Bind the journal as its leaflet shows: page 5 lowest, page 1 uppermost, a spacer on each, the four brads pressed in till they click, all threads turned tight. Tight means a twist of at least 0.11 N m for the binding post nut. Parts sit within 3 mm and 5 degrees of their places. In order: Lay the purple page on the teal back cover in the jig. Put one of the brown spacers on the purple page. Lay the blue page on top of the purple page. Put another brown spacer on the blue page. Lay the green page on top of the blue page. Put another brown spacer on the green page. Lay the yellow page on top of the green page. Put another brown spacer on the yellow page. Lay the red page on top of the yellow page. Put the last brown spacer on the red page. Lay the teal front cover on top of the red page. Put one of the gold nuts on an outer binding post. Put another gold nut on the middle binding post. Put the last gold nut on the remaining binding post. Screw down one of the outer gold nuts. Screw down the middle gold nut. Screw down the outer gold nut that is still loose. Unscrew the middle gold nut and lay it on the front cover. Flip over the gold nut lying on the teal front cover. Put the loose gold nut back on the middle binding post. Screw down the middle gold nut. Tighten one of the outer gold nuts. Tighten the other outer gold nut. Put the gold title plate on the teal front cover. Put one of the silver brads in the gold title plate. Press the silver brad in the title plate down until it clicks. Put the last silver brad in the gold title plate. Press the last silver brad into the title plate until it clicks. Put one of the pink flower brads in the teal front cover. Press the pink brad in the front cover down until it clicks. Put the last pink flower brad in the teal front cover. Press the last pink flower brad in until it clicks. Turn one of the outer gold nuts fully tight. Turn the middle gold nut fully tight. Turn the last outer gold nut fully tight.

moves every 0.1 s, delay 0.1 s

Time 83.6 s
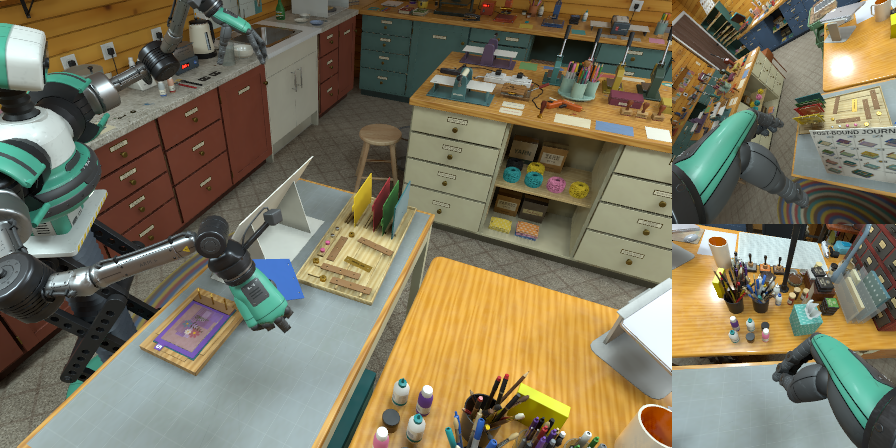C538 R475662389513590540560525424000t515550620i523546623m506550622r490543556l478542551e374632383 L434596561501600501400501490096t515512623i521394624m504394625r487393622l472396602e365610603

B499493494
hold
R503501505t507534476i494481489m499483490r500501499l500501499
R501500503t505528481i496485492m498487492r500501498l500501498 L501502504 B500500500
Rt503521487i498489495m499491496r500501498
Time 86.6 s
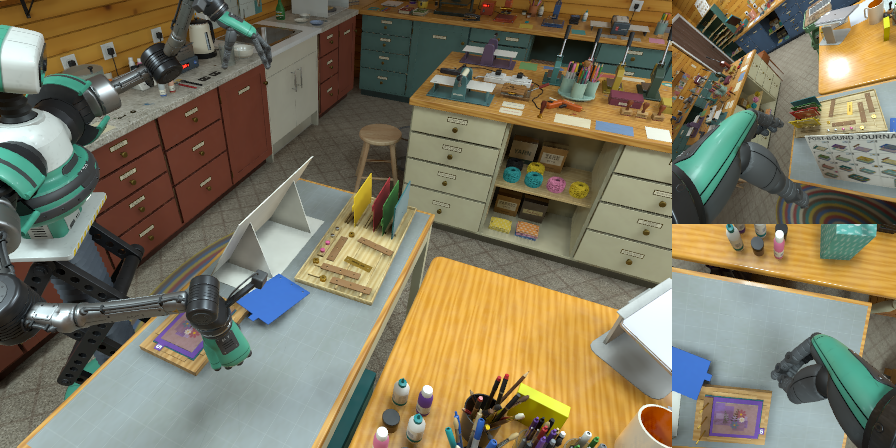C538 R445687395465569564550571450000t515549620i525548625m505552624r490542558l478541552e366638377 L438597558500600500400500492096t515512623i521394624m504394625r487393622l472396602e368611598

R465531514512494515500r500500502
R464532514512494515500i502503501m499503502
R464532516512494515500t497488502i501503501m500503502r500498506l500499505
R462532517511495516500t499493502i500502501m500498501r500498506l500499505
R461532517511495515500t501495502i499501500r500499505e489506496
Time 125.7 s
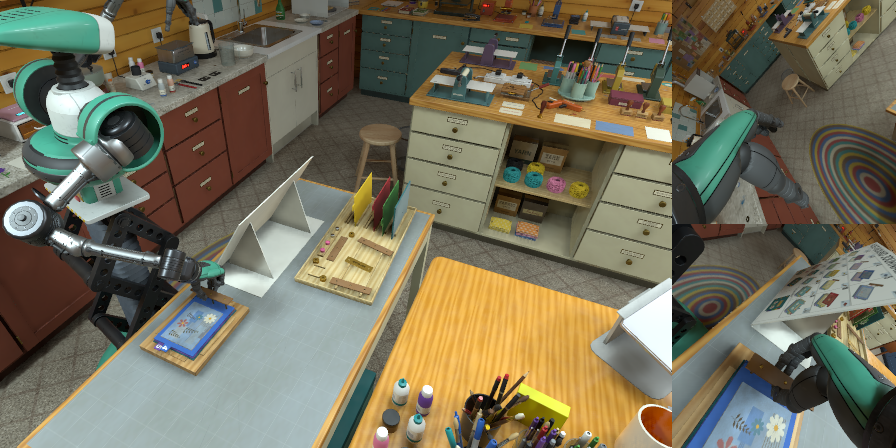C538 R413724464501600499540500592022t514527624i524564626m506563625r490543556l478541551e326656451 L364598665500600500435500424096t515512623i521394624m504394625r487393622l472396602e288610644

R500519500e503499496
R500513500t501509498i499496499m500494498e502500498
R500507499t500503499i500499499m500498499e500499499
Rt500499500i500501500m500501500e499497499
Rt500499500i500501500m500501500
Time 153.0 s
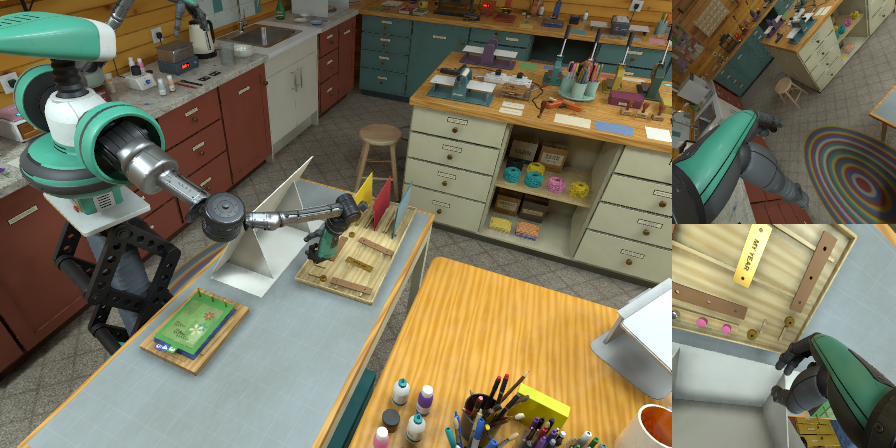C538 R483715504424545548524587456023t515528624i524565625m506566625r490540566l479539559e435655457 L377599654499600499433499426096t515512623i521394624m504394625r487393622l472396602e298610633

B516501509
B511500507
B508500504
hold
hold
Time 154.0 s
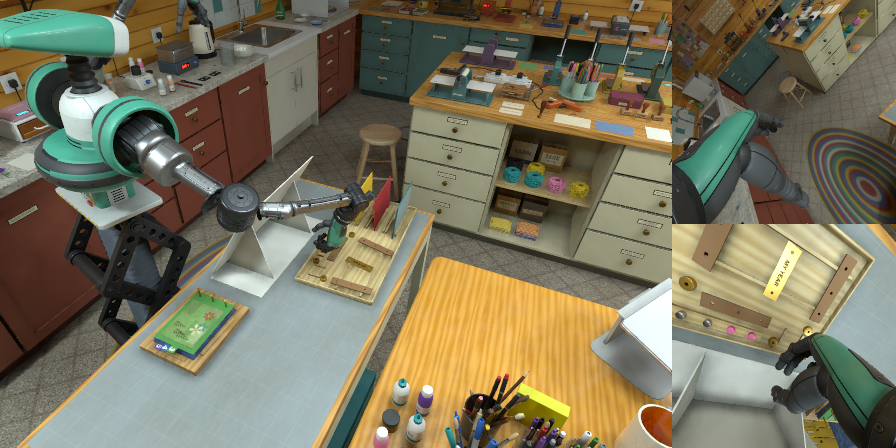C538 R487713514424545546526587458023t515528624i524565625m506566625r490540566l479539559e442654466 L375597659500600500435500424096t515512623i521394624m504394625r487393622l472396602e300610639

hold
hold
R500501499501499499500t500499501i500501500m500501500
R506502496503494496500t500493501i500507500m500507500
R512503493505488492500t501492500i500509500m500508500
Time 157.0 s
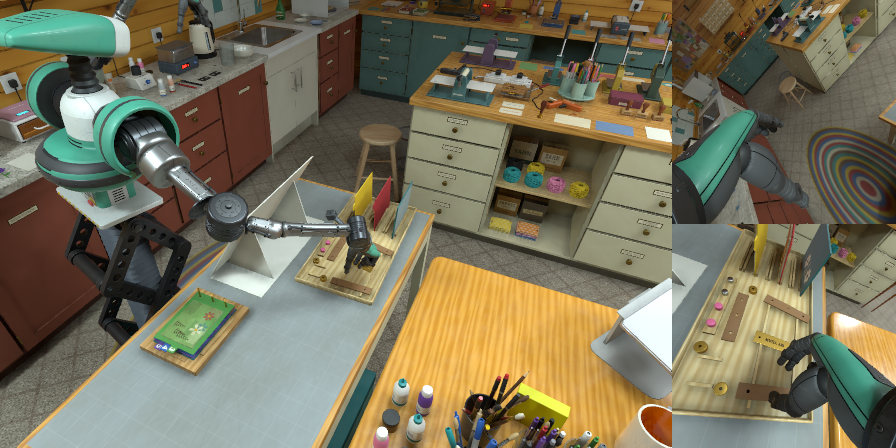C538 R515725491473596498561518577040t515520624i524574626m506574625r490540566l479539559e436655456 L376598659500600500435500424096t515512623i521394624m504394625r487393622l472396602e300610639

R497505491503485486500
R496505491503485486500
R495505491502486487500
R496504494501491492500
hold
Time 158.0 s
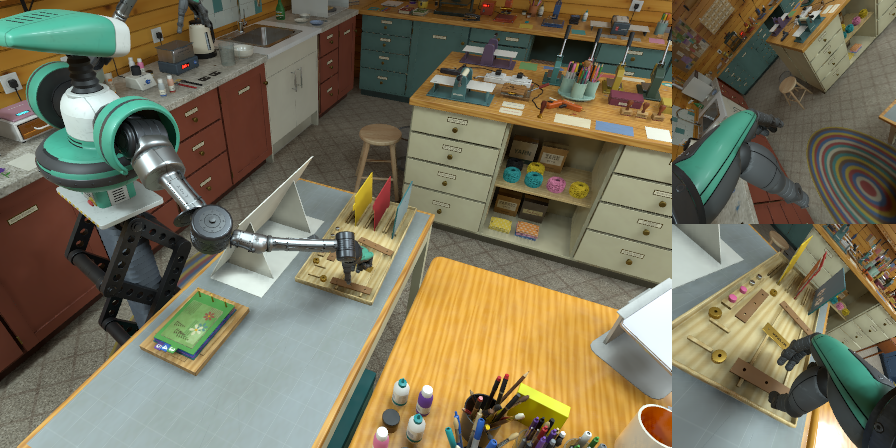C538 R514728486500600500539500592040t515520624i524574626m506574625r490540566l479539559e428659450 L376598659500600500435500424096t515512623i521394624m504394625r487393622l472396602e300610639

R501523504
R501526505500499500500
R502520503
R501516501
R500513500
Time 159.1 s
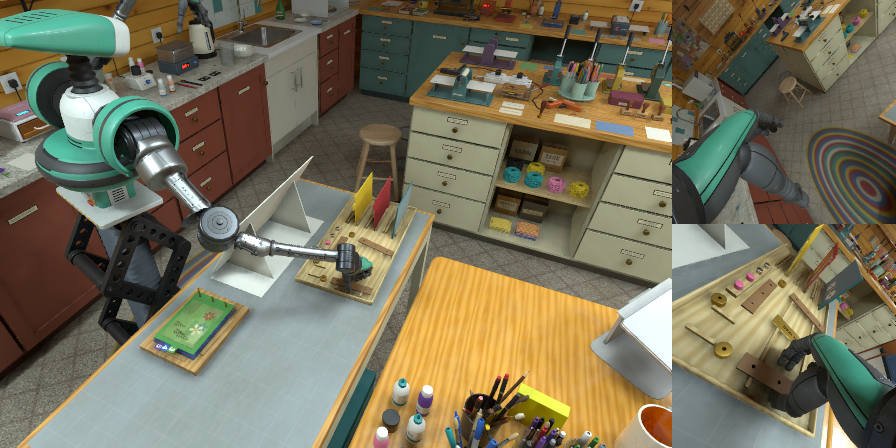C538 R514739488500600500538500593038t515520624i524574625m506573625r490540566l479539559e430664457 L376598659500600500435500424096t515512623i521394624m504394625r487393622l472396602e300610639

Rt500504500i500495500m500495500
Rt500504500i500495500m500495500
Rt500504500i500494500m500495500
Rt500504500i500494500m500495500
Rt500499500i500493500m501500500
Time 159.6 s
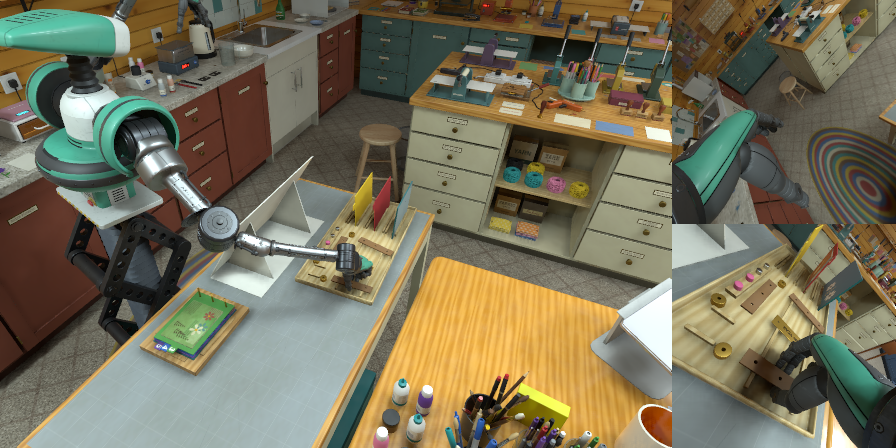C538 R514738488500600501538499592026t515527624i524569626m506565625r490540566l479539559e430664457 L376598660500600500435500424096t515512623i521394624m504394625r487393622l472396602e300610639

Ri500493500m500501500
Ri500492499
Rt500506499i499497499m500497499
Rt501512497i499497498m500494498r500501498l500500498
Rt501516497i499495498m500493498r500500497
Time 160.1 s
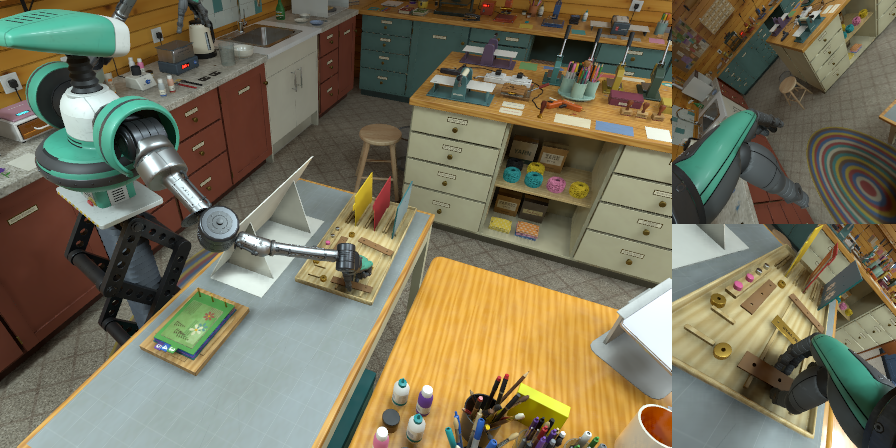C538 R514738488500600501538499592024t515525625i524563626m506565625r490540566l479539559e430664457 L376598660500600500435500424096t515512623i521394624m504394625r487393622l472396602e300610639

Rt501513497i499494498r500500497l501500497
Rr500500497
Rr500500497l501501498
Rr500500497l500500498
hold
Rr500501497l500500498
hold
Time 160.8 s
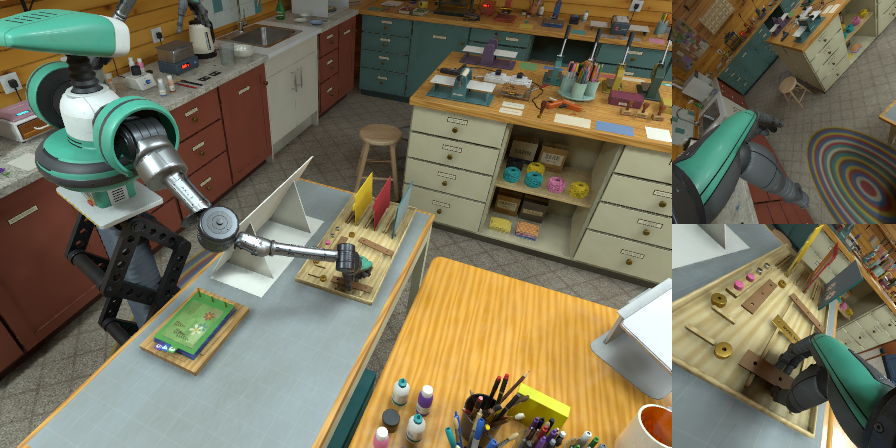C538 R514739488500600500538500593022t515527624i524564626m506564625r490540560l479540555e430664457 L376598659500600500435500424096t515512623i521394624m504394625r487393622l472396602e300610639

R500500499r500501497l500501498e501494495
R500493499
R501481499
R501468500t502512497r500501499l500501499
R500468500
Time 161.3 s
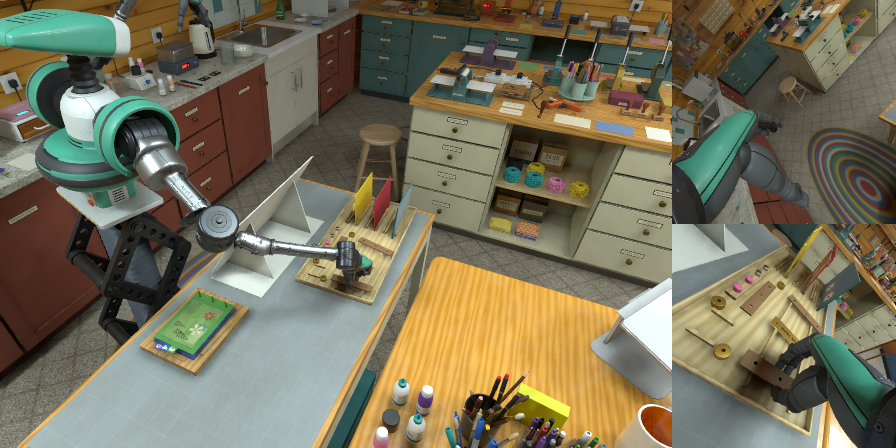C538 R514735487500600500538500593022t515528624i524564626m506564626r490541557l478541552e430662454 L376598659500600500435500424096t515512623i521394624m504394625r487393622l472396602e300610639

R499482501
R500496500t501512497r499502499
hold
hold
hold
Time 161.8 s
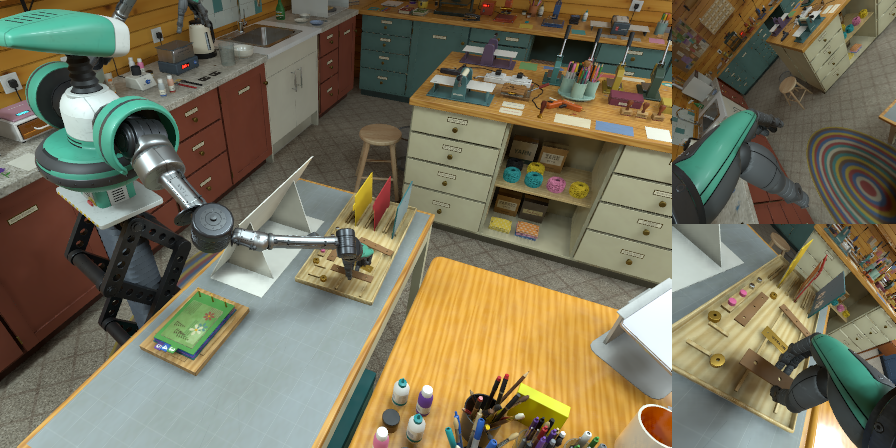C538 R514727487500600500538500593022t516527624i524564626m506564625r490543556l478542551e429658450 L376598659500600500435500424096t515512623i521394624m504394625r487393622l472396602e300610639

hold
R500501499
hold
hold
hold
B501504495
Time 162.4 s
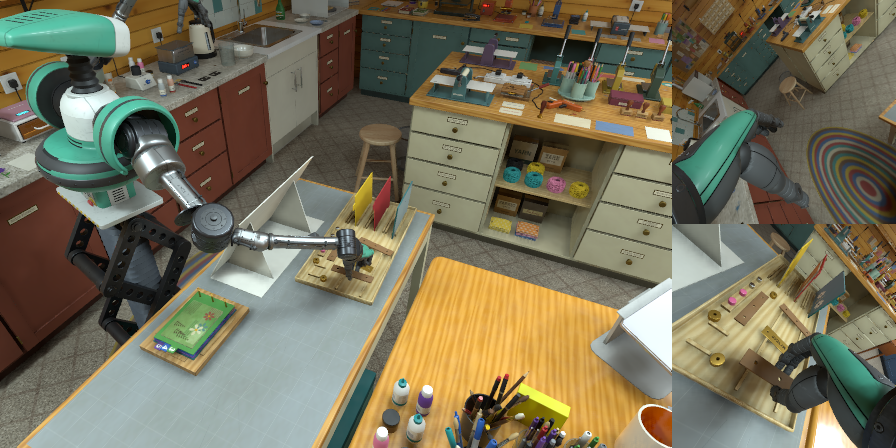C538 R514727487500600500538500593022t516527624i524564626m506564625r489543556l478542551e429658450 L376598659500600500435500424096t515512623i521394624m504394625r487393622l472396602e300610639

B502514482
B504529463
B507542447
B509550437
B509551435
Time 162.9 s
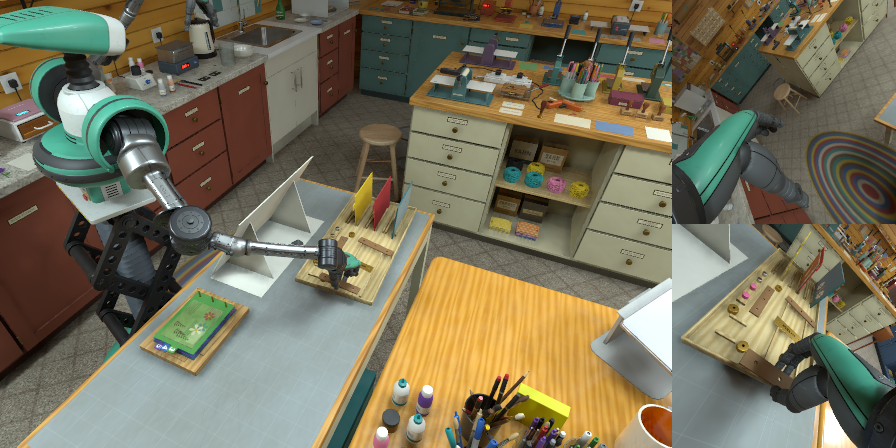C538 R501727477500600500548500588022t516527624i524564626m506564625r489543556l478542551e416658450 L383597662499600500427500432096t515512623i521394624m504394625r487393622l472396602e303610649

B508546441
B506535454
B504520473
hold
hold
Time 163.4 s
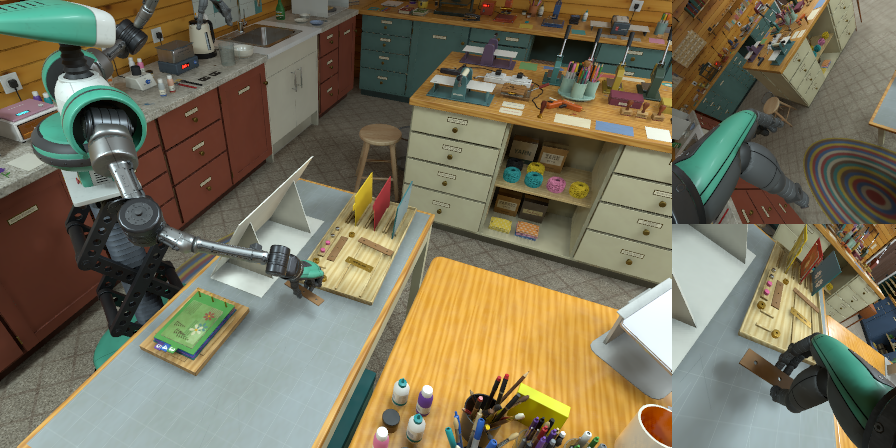C538 R480726467500600500561500579022t516527624i524564626m506564625r489543556l478542551e388658453 L392598671500600499417499445096t515512623i521394624m504394625r487393622l472396602e313610669

hold
hold
hold
Rt500512497m499493497
hold
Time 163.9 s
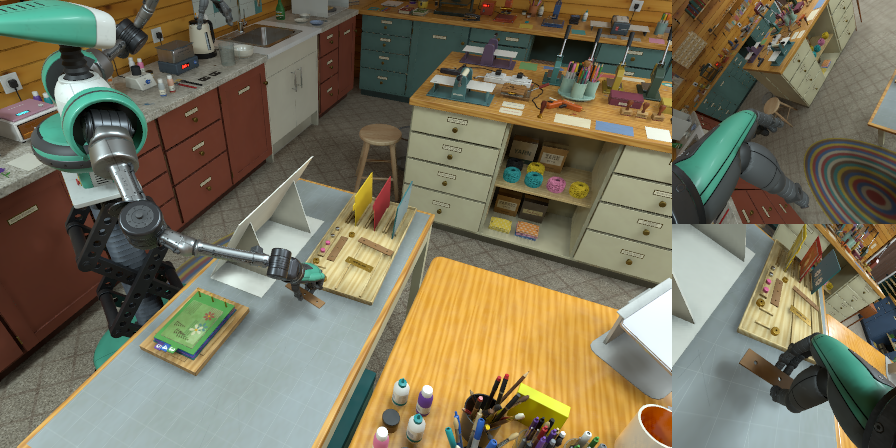C538 R480727466500600500561500579022t516527624i524564626m506564625r489543556l478542551e388658453 L392598669500600500417500444096t515512623i521394624m504394625r487393622l472396602e313610669

hold
hold
hold
R482488499499496507500
R463476497499493513500
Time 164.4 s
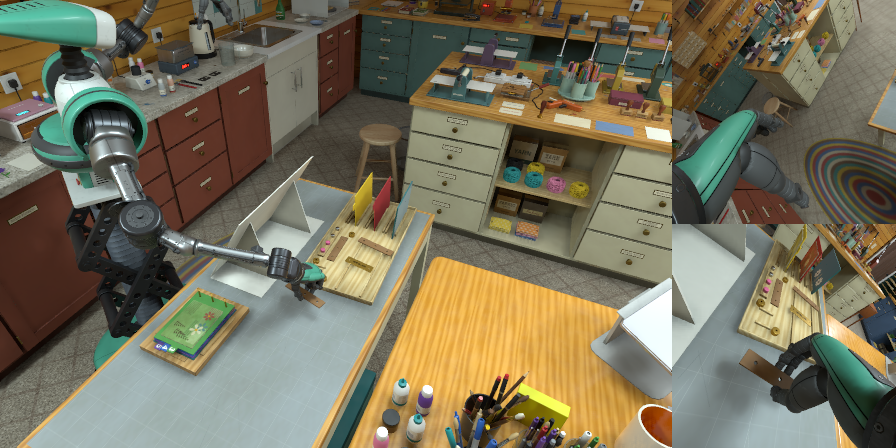C538 R480727466500600500561500579022t515527624i524564626m506564625r489543556l478542551e388658453 L392598669500600500417500444096t515512623i521394624m504394625r487393622l472396602e313610669

R452470495499491515500
R448474494500492514500
R446478494501493511500
R445482494502494507500
R442486496503495501500
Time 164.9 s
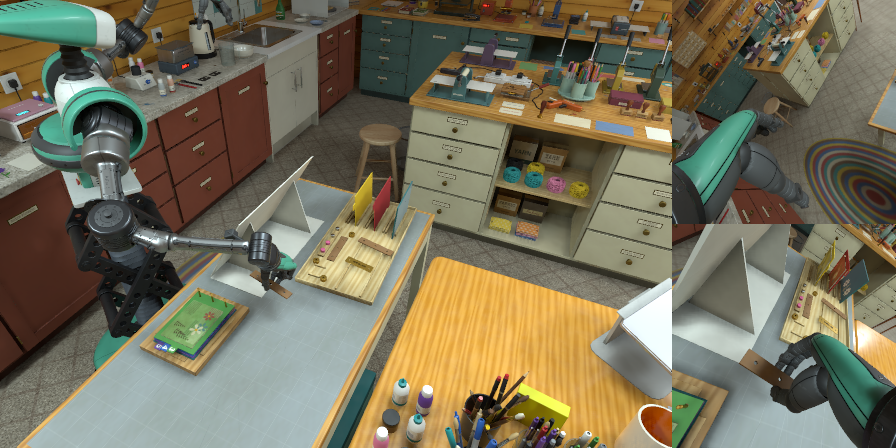C538 R455713463479598497548512587022t515527624i524564626m506564625r489543556l478542551e376653445 L392598669500600500417500444096t515512623i521394624m504394625r487393622l472396602e313610669

R440492498503496496500e436521502
R439501504502497491500e428531515
R440510511502498488500e426534527
R445522518501498488500
R454529520501498490500e441520534
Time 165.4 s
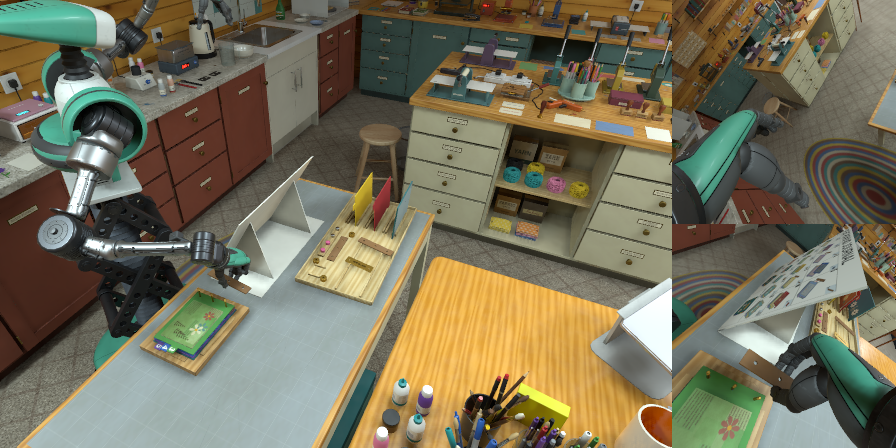C538 R426712464493600500545503589022t515527624i524564626m506563625r489543556l478542551e344665448 L392598669500600500417500444096t515512623i521394624m504394625r487393622l472396602e313610669

R472522514501499494500e465513525
hold
R500502501500500500500
hold
hold
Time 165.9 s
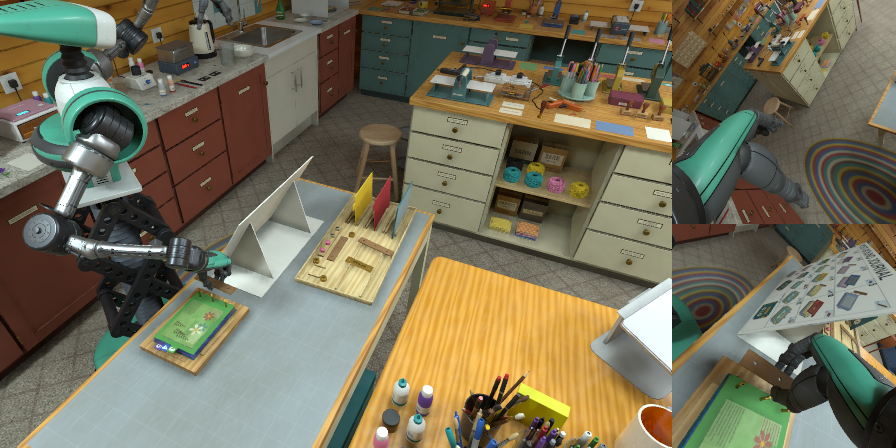C538 R417719469500600500544500590022t515527624i524564626m506563625r489543556l478542551e328670458 L392598669500600500417500444096t515512623i521394624m504394625r487393622l472396602e313610669

R496503492499499499500
R493506484498498498500
R493508484
R496509489499499499500
R498506495
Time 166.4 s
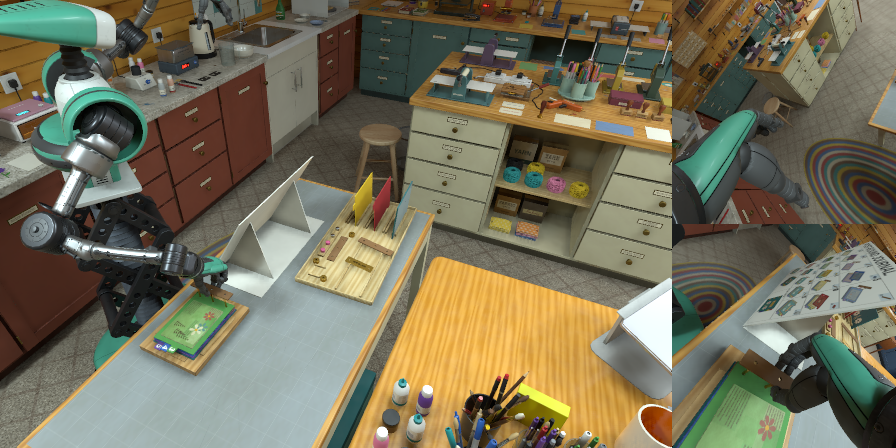C538 R415721464502600499542500591022t515527624i524564626m506563625r489543556l478542551e327670458 L392598669500600500417500444096t515512623i521394624m504394625r487393622l472396602e313610669

hold
R500501500
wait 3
R501503500
R501504500
R500506500
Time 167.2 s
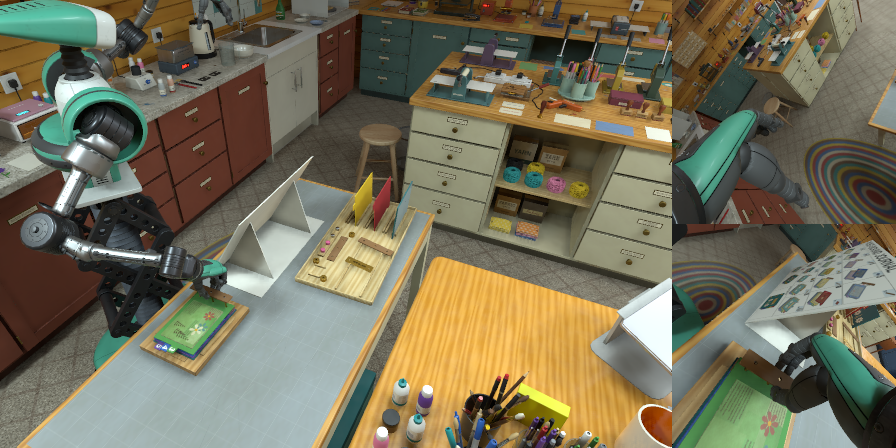C538 R415722463503600498542501591022t515527624i524564626m506563625r489543556l478542551e327670458 L392598669500600500417500444096t515512623i521394624m504394625r487393622l472396602e313610669

R500506500
R500506500
R500504500
hold
hold
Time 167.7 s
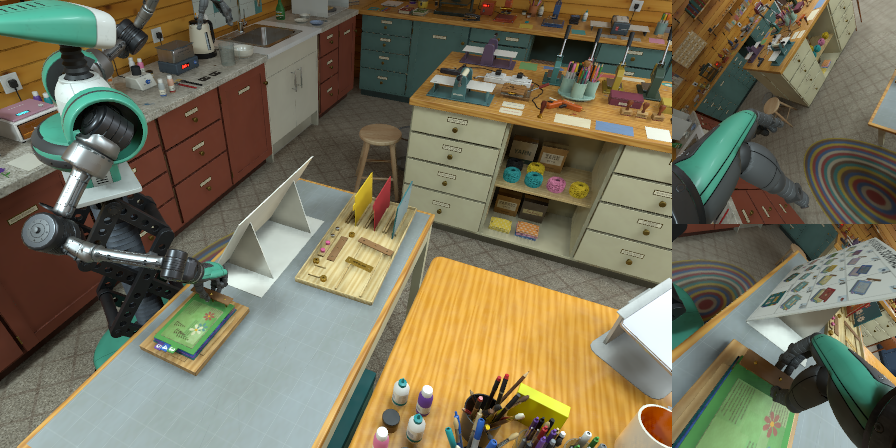C538 R415724463503600498542501591022t515527624i524564626m506563625r489543556l478542551e327671459 L392598669500600500417500444096t515512623i521394624m504394625r487393622l472396602e313610669

hold
R500507500
R500512500
R500513500
R500510500t500509498i499496499m500495498
Rt500503500i500499500m500498500
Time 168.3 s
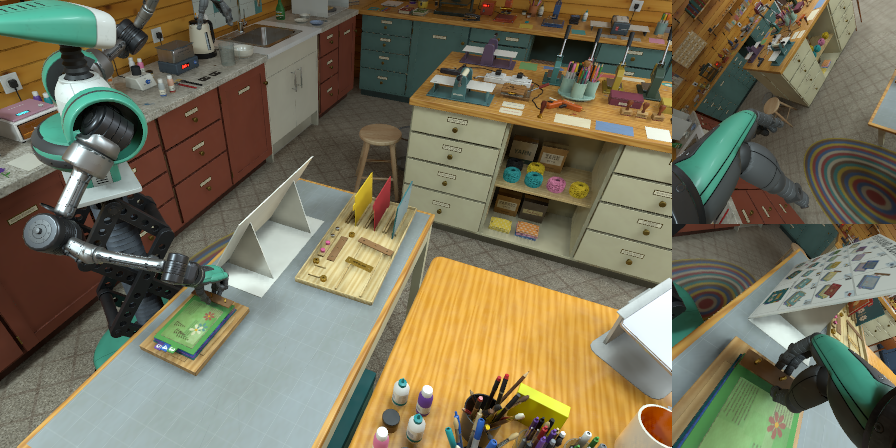C538 R415728463503600498542501591022t515527624i524564626m506563625r489543556l478542551e327671459 L392598669500600500417500444096t515512623i521394624m504394625r487393622l472396602e313610669

R499504499t500499500i500501500m500501500
Rt500499500i500501500m500501500
Rt500498500i500502500m500502500
Rt500497500i500502500m500502500
Rt500493500i500506500m500506500r500499501l500499501
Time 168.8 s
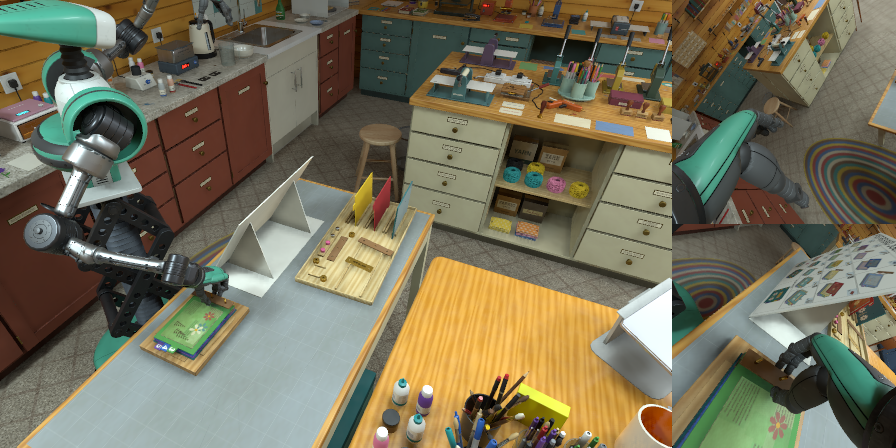C538 R415728463503600498542501591024t515527624i524566626m506566626r489543556l478542551e327672459 L392598669500600500417500444096t515512623i521394624m504394625r487393622l472396602e313610669

Rt500490500i500507500m500507500l500500503
Rt500490501r500498506l501498505
Rt500490501r500499504l501499503
Rr500498506l501498504
Rr500499505
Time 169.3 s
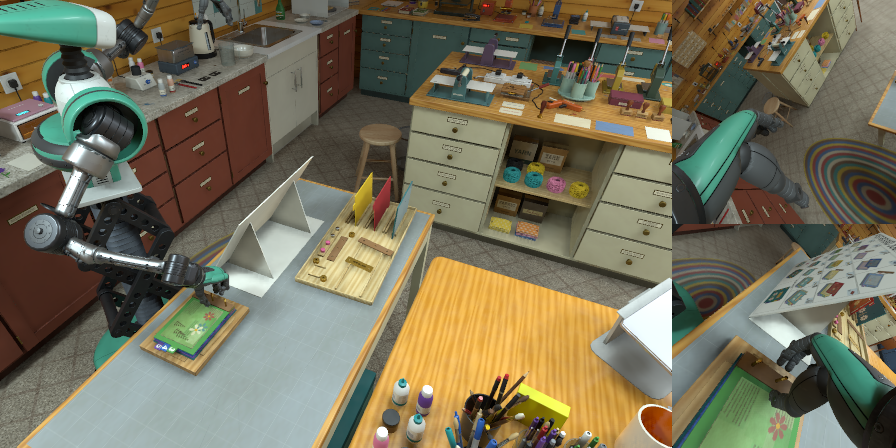C538 R415728463503600498542501591038t515520624i524573626m506573626r490541560l478540556e327672460 L392598669500600500417500444096t515512623i521394624m504394625r487393622l472396602e313610669

R499503498t500494500l501499503
hold
Rt500496500r500500501
hold
Rt500499501
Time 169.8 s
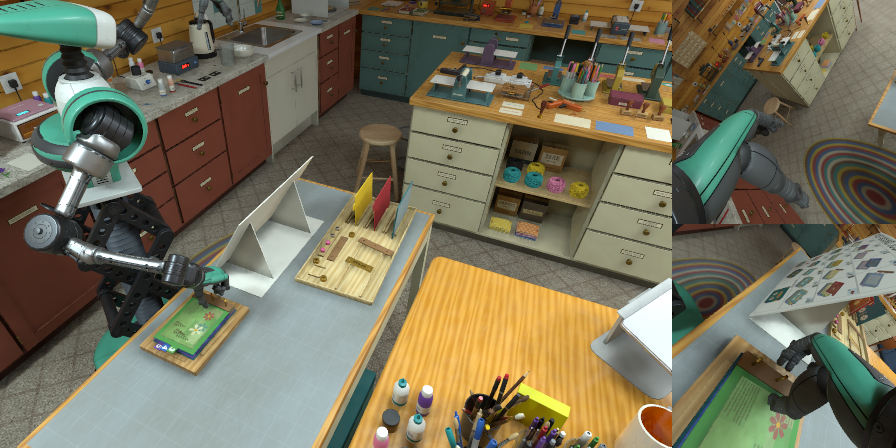C538 R415728463503600498542501591042t515516624i524574626m506573626r490540566l479539559e327672459 L392598669500600500417500444096t515512623i521394624m504394625r487393622l472396602e313610669

hold
Rt500500501
hold
R501493499501500500500t500506500i500493500m501494500
R505474499502501501500t500512500
R518462500505503503500t500512500i500493500m500494500
R536463502508506506500t500506499i500495499m500495499
R550471504511509510500t500503499m500498499
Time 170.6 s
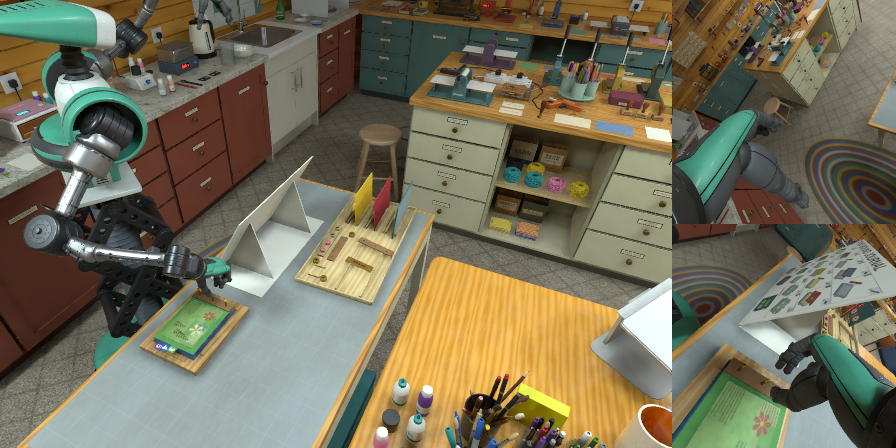C538 R419718463500600502544498590024t515528625i524566626m506567626r490540566l479539559e329670457 L392598669500600500417500444096t515512623i521394624m504394625r487393622l472396602e313610669

R556476506511511512500t500506498i499495499m500496499r500500499l500501499
R557480510510513513500t500501500i499500500m500499500r500500501l500501500
R556482514509514513500t500504499i499499500m500498500r500500499
R555484518507514513500t501507498i500497499m500497499r500500497l500500498
R554486521505515512500t500499500i501500500m500500501r500500501l500500501e552484497
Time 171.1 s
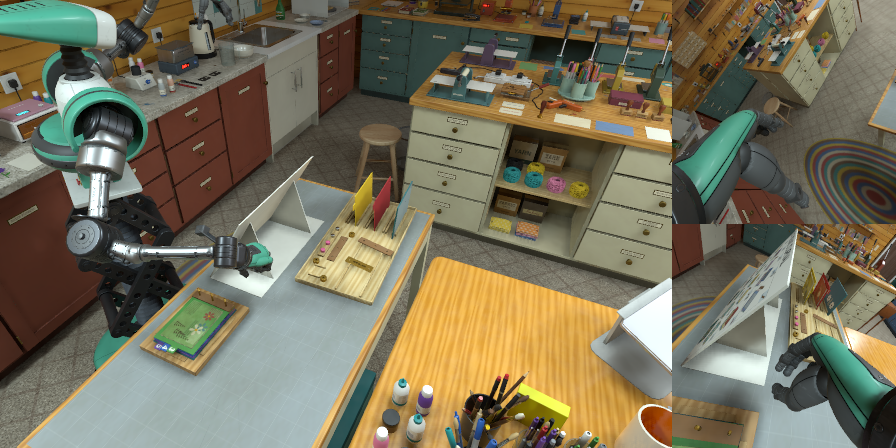C538 R446706469480596522562495578015t515532623i523562625m506563625r490540565l478539559e358668450 L392598669500600500417500444096t515512623i521394624m504394625r487393622l472396602e313610669

R553488524504516512500i501502501r500500502
R551489528503516512500t499495502m500502501r500500502
R550491532501517512500
R548492535499517511500
R546494537498518510500
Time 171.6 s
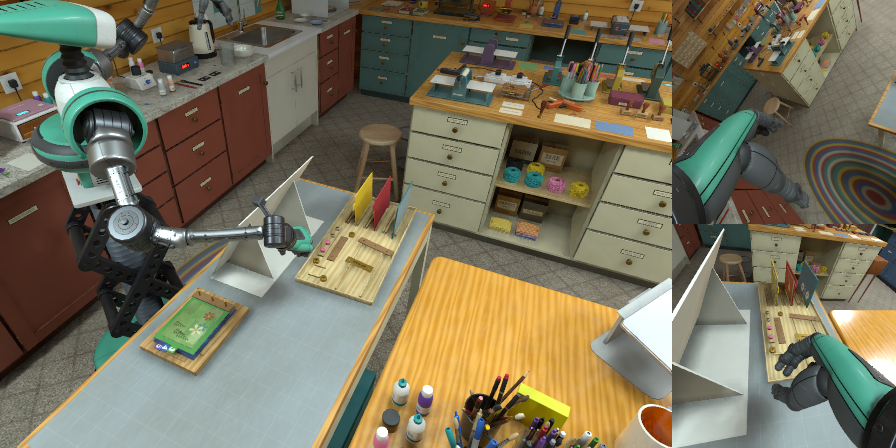C538 R471700483467588533581508559018t515530624i524563626m506563626r490540566l478539560e383660452 L392598669500600500417500444096t515512623i521394624m504394625r487393622l472396602e313610669

R544495539498518509500
R542496541497519508500
R540497543496519506500
R537499546495519505500
R535501550494519503500
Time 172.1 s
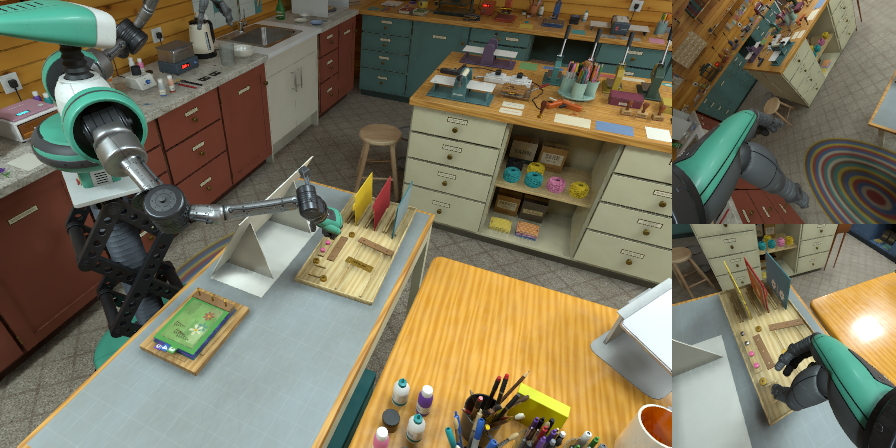C538 R491696504465585540592524531018t515530625i524564626m506563626r490540566l478539560e402652461 L392598669500600500417500444096t515512623i521394624m504394625r487393622l472396602e313610669

R533501552494519502500
R531502554494519500500
R528503556494519498500
R526504557493519496500
R524505558493519494500
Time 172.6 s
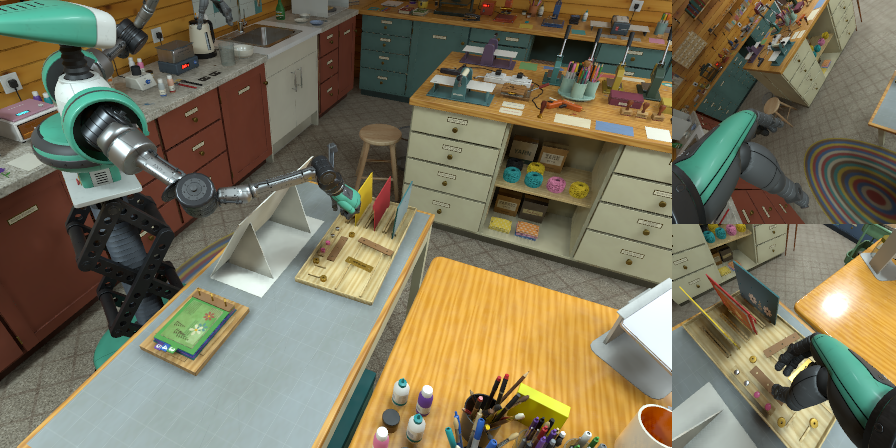C538 R507696529476588542596528496018t515530625i524564626m506563626r490540566l478539560e414655478 L392598669500600500417500444096t515512623i521394624m504394625r487393622l472396602e313610669

R522506559493518492500
R520509560494518490500
R517511560494517489500
R512511548496513490500
R505506528498507494500
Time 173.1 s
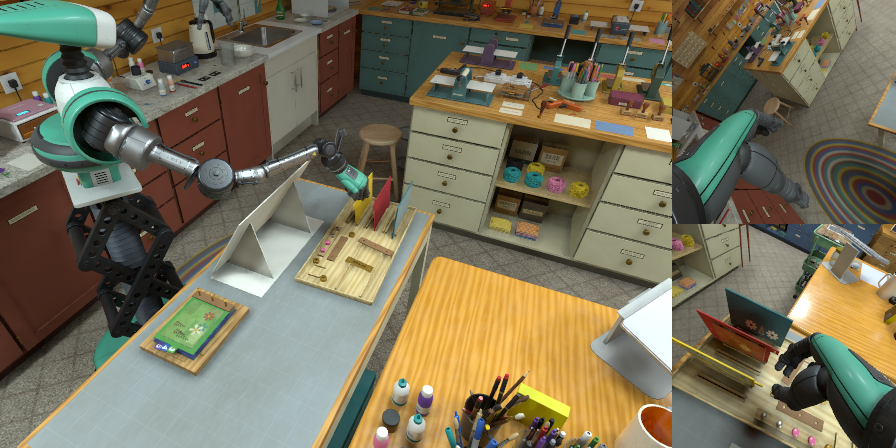C538 R518700556500593536592514464018t515530625i524564626m506564626r490540566l478539560e420656501 L392598669500600500417500444096t515512623i521394624m504394625r487393622l472396602e313610669

R501503510
hold
hold
hold
hold
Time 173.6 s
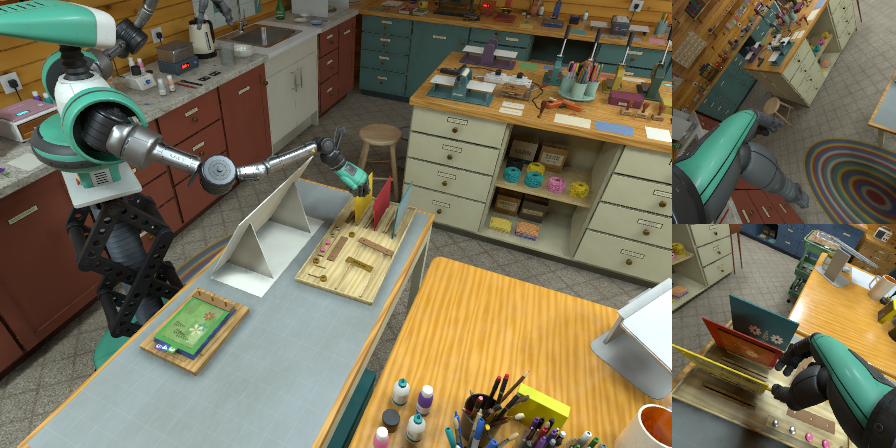C538 R519701560505593536591510460018t515530625i524564626m506564626r490540566l478539560e421657507 L392598669500600500417500444096t515512623i521394624m504394625r487393622l472396602e313610669

R499501503
R499501503
hold
hold
hold
R501512506500499500500
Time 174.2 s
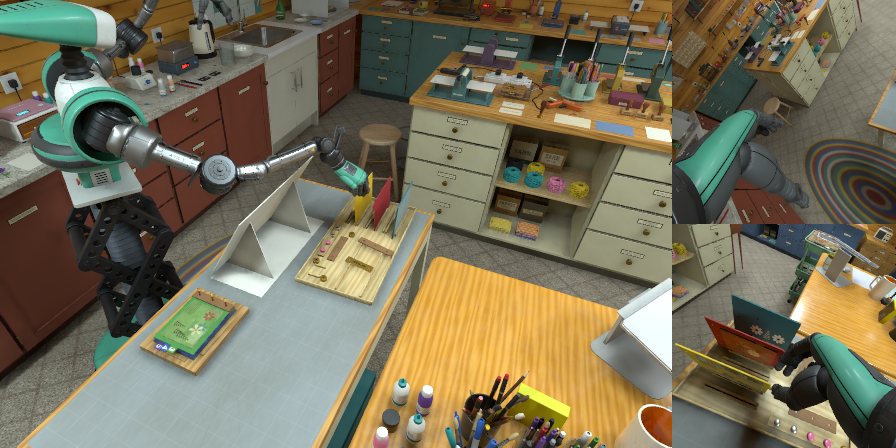C538 R518701561505593535591510461018t515530625i524564626m506564626r490540566l478539560e421657507 L392598669500600500417500444096t515512623i521394624m504394625r487393622l472396602e313610669

R503522512
R502526514
R502522511
R501519507499500500500
R501517506
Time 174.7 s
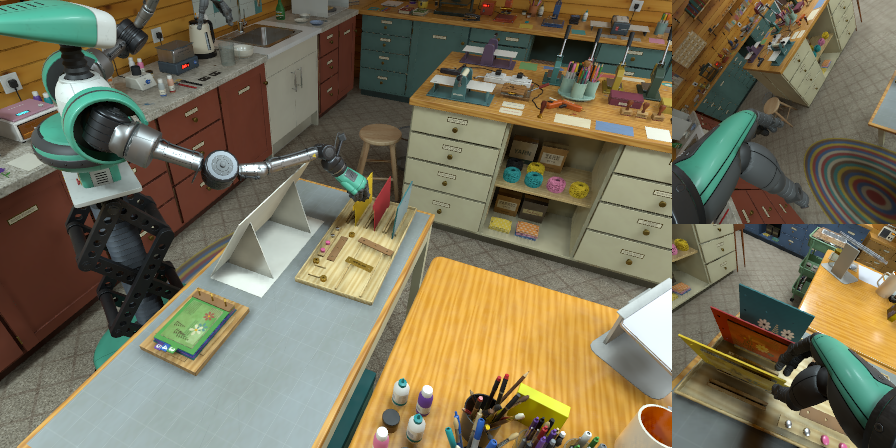C538 R519710566504593535592511462018t515530625i524564626m506564626r490540566l478539560e420657514 L392598669500600500417500444096t515512623i521394624m504394625r487393622l472396602e313610669

R500511503
hold
hold
R501501500t500504500i500496500m500497500
Rt500506500i500494500m500495500
Rt500506500i500494500m500494500
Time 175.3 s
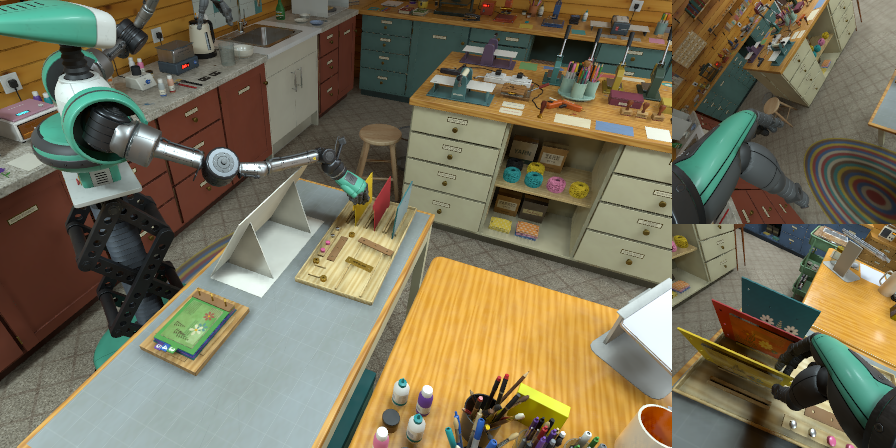C538 R519713567504594535592510461018t515530625i524563626m506563626r490540566l478539560e420657518 L392598669500600500417500444096t515512623i521394624m504394625r487393622l472396602e313610669

Rt500505500i500493500m500494500
Rt500505500i500493500m500494500
Rt500501499m500499499
Rt502521491i497490495m499491495r500500499l501500498
Rt506540478i495482490m498483489r500500497
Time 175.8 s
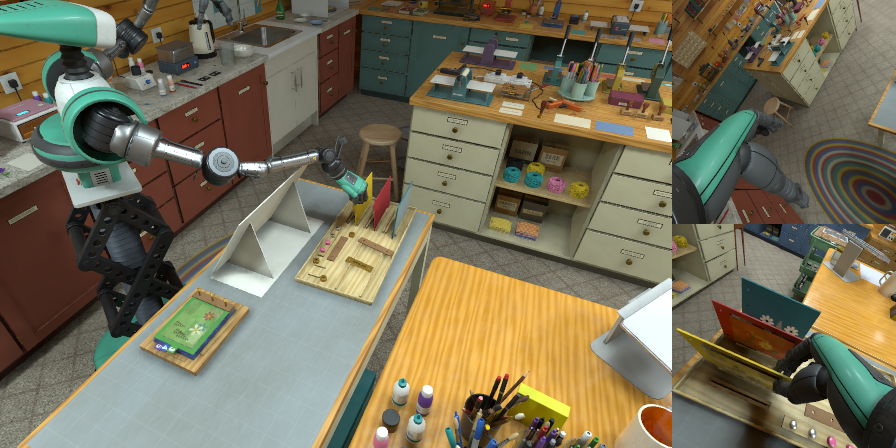C538 R519713567504594535592510461005t515536625i525554627m507556626r490540566l478539560e420657518 L392598669500600500417500444096t515512623i521394624m504394625r487393622l472396602e313610669

Rt509550465i493475485m498477485l501500497
Rt509548467i496474485r500500497
Rr500500497l501500498
Rr500500497l501500498
Ri495475486r500500497l500500498
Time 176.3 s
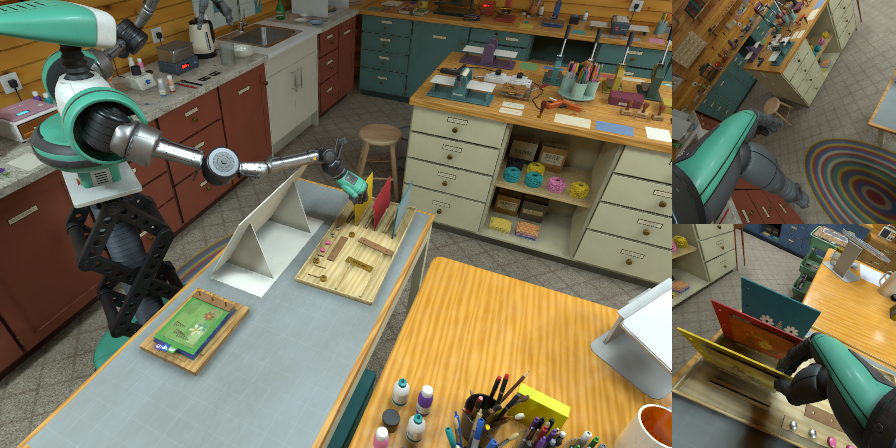C538 R520714567504594535592510461000t515539624i523554625m506555624r490540563l479539557e420657518 L392598669500600500417500444096t515512623i521394624m504394625r487393622l472396602e313610669

hold
Rr500501497l500500498
hold
R500501499t508547467r500501498l500501498
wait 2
R500500500r500501499l500501499
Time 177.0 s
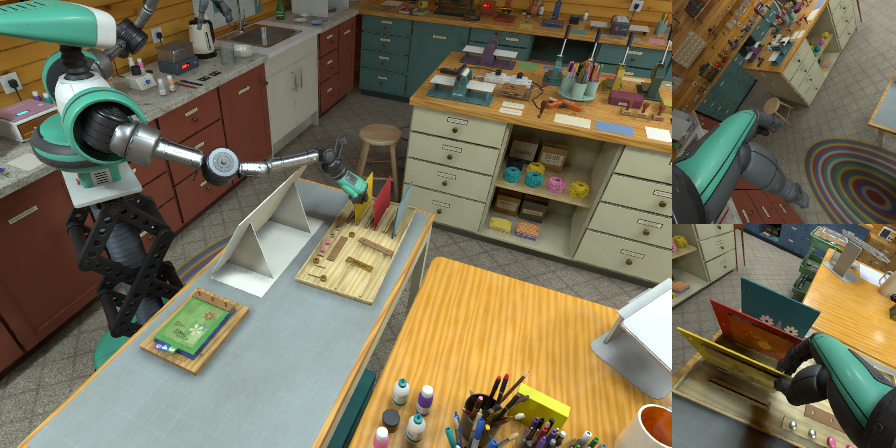C538 R520714567504594535592510461000t515539624i523554625m506555624r490541557l478541552e420657518 L392598669500600500417500444096t515512623i521394624m504394625r487393622l472396602e313610669

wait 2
R499488500r499501499
R499474500
R500460500e506490485
R500454500
R500449500
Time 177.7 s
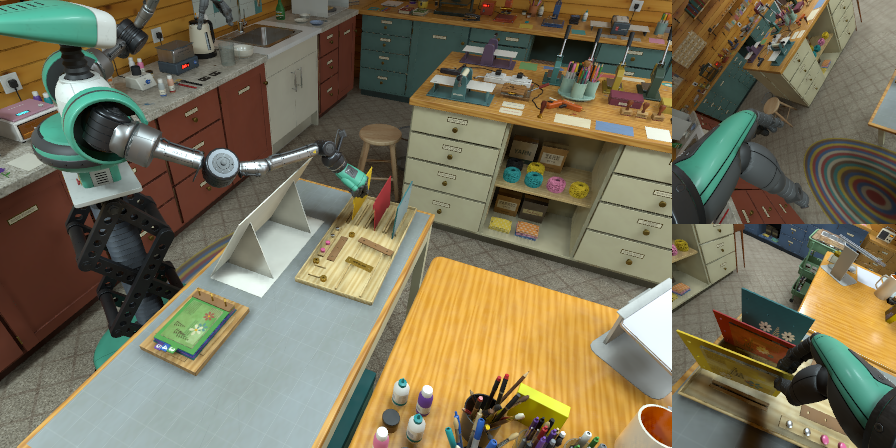C538 R520707566504594535592510461000t515540623i523554625m506555624r490542556l478541551e421655515 L392598669499600500417500444096t515512623i521394624m504394625r487393622l472396602e313610669

R500449500t507546468r500501500
R500449501
R500453500
R500469500
R500488500
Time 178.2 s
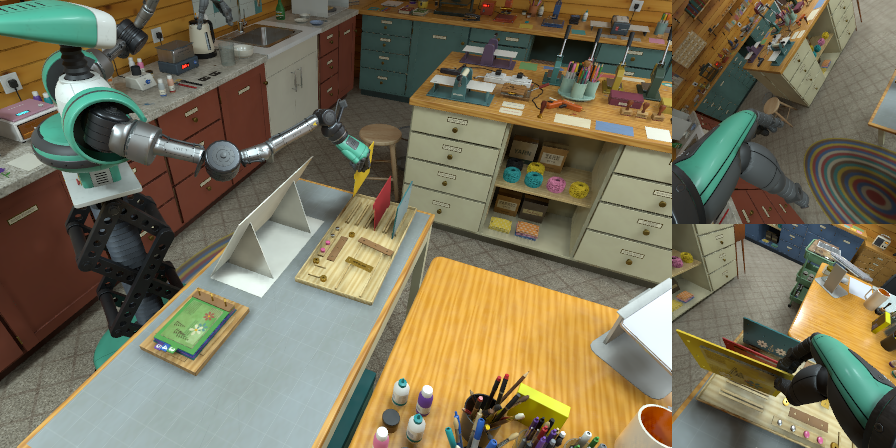C538 R520681567504594535592510462000t515540623i523554625m506555624r490543556l478541551e424648512 L392598669500600500417500444096t515512623i521394624m504394625r487393622l472396602e313610669

hold
hold
R500501500501500500500
hold
hold
